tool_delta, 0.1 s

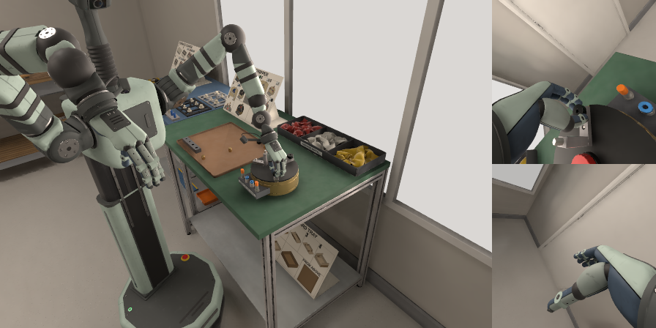R -215 304 474, 0 100 0, 81 0 -59, 81, tips 13 -10 103, 18 89 104, 3 89 105, -11 90 102. L 62 655 943, 0 100 0, -53 0 85, 16, tips 14 -25 104, 20 -53 106, 5 -54 105, -8 -36 47. Base. Camera 762, -4 54 84, 100 7 0

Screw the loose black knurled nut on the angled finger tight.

R500500500500500500500 L499499500500500498486t499494498i500503499m500502499r500500500 B500500500
